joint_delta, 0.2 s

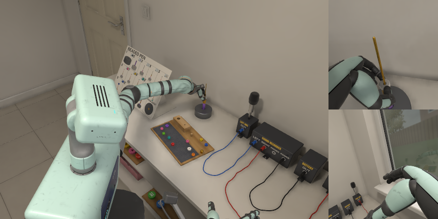R joints -1 130 36 137 -144 32 -29, 434 -111 438, 36 82 -44, 93 -30 21, 81, tips 13 -10 103, 18 89 104, 3 90 105. L joints -6 77 16 68 67 -48 94, 417 778 110, 57 -5 -82, -9 -100 0, 8, tips 15 -24 91, 15 -52 92, 5 -37 56. Torso joints 224. Base. Camera 318 -456 981, -8 78 -62, 99 10 0

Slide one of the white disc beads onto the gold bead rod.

R499500501500499500501500 L501500498498501501499496t500497499i501504498m500500500 B500500500
